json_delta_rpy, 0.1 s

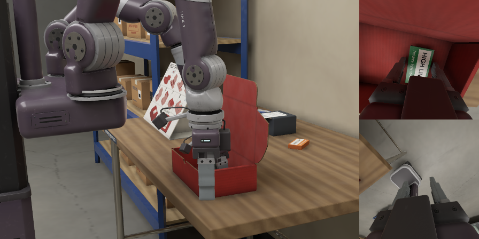R 217 -415 162, 0 0 -100, -42 -91 0, 55. L 430 -44 20, 21 0 -98, -4 -100 -1, 70. Base. Camera -133 -1180 494, 35 91 -23, 93 -37 -3

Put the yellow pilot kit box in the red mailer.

{"left": {"position": {"x": -0.2, "y": -0.2, "z": 4.1}}}
